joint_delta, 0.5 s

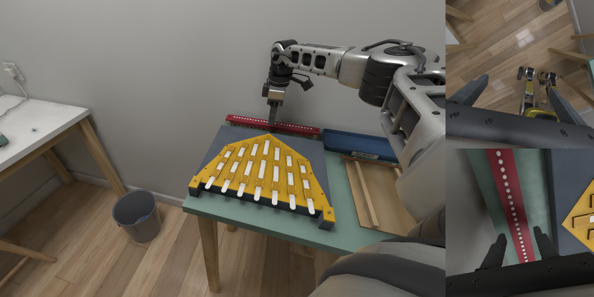R joints 93 54 -102 50 -82 83 -47, 523 -494 51, 0 0 -100, -68 74 0, 50. L joints 147 59 -110 109 -53 109 -129, 332 270 321, 0 0 -100, 0 -100 0, 110. Torso joints 385. Base. Head -31 41. Camera 112 -44 416, 64 -39 -66, -52 -85 0

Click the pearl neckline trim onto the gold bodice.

R477495501489503479494500 B500500500 E500500
